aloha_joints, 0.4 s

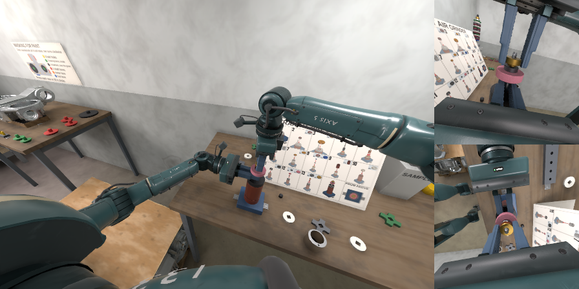R joints 95 11 -90 81 -86 92 -24, 477 7 222, 0 0 -100, 100 7 0, 26. L joints 36 30 -47 82 -46 58 -89, 476 8 167, -2 -100 0, -100 2 0, 11. Torso joints 468. Base. Camera 111 28 559, 75 26 -61, 33 -95 0
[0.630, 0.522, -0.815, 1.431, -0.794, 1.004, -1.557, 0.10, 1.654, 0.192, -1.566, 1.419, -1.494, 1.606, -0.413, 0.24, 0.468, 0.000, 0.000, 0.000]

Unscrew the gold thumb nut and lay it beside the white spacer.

[0.631, 0.523, -0.817, 1.432, -0.797, 1.003, -1.555, 0.00, 1.640, 0.190, -1.543, 1.415, -1.509, 1.625, -1.303, 0.01, 0.468, 0.000, 0.000, 0.000]
